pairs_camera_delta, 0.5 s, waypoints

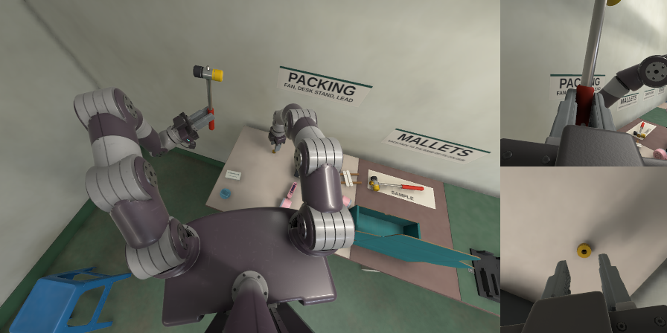R 142 -116 1009, 0 48 88, -33 -83 45, 38. L -147 -187 637, 86 -51 -7, 46 82 -33, 20. Base. Camera 900, 0 -47 -88

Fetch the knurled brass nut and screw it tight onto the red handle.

R: position x=+0 y=+21 z=+41 | L: position x=+0 y=-1 z=+0 rotation rx=+0.0 ry=+0.1 rz=+0.0 grip=-20 | base forward=+0 left=+0 turn_left=+0.0
